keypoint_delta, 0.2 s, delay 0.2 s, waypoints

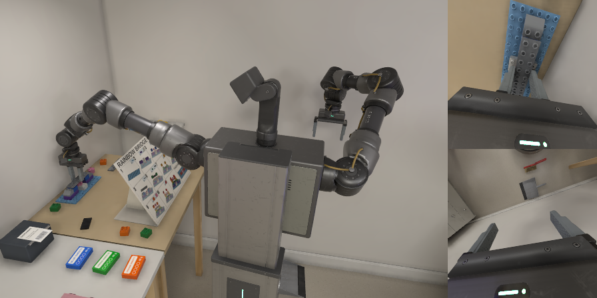R 488 585 1316, 0 100 0, -95 0 30, 110. L -661 771 1221, 0 100 0, -99 0 15, 31. Base. Camera 833, 1 45 89, 100 -1 0

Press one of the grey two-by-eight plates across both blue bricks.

R499500500 L501513500530501495470501504
